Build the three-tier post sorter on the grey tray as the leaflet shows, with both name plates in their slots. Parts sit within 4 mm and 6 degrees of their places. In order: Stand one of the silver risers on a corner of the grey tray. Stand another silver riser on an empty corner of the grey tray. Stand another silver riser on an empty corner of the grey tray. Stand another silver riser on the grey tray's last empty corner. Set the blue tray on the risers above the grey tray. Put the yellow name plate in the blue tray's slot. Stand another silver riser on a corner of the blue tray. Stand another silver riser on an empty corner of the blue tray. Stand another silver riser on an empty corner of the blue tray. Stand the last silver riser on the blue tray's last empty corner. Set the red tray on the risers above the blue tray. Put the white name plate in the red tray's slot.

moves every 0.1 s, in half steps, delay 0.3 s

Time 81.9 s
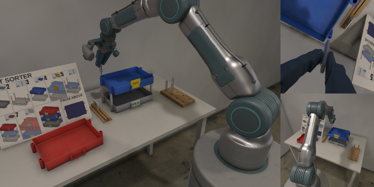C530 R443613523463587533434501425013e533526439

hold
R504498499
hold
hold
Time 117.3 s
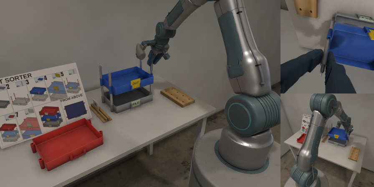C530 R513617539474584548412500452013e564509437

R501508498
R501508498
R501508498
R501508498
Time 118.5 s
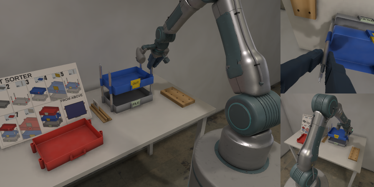C530 R513621539474584548412500452013e563510439

hold
R501500498500500500512
hold
hold
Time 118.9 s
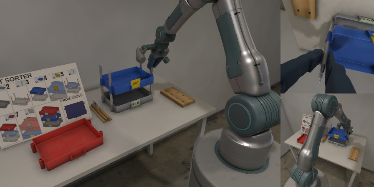C530 R513621539474584548412500452013e563510439

hold
R502488492
R503474481
R507454470
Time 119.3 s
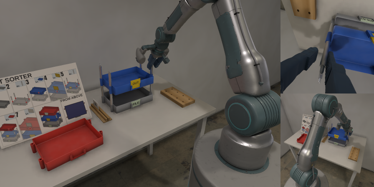C530 R513622539474584548412500452025e563510439

R514438462
R509430455499500502492
R490436447
R466452438498498499500
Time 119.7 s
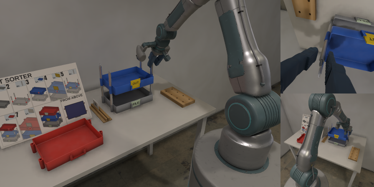C530 R514614534474584548412500452025e566506433

R444472431
R431492426496496498500
R426510420
R423524417498496499500
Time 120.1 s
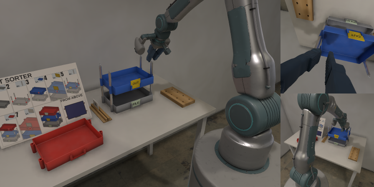C530 R509604522473584547413500451017e568500422

R423530417498496499500
R424534416498496499500
R426534418497496501500
R426534418497496501500
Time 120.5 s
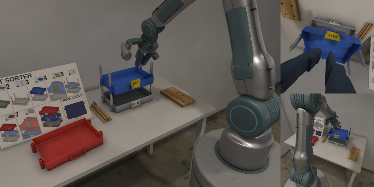C530 R493608506473585546414501449017e562500417

R427534417497496501500
R427536417497496501500
R427534418497496501500
R426536419497496501500
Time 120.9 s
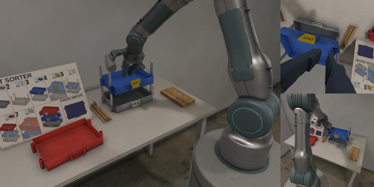C530 R477616489473586544415501447017e554502414

R425534418497496501500
R427534418497496501500
R427534418498494499500
R426534419
